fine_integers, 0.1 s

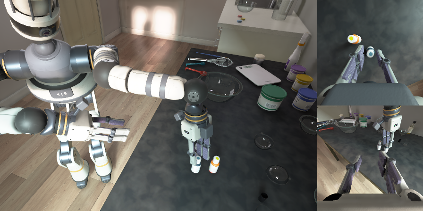R 450 226 159, -6 92 -40, 100 8 4, 46. L 551 454 76, 22 11 -97, 42 -91 0, 34. Camera 881 216 598, -74 22 -64, 27 96 3
44974,22555,15934,-14197,-15817,-9775,4629,55093,45424,7585,-29907,-6626,-3738,3420

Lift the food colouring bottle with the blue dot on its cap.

44973,22551,15904,-14198,-15818,-9774,4629,55115,45420,7591,-29909,-6623,-3738,22
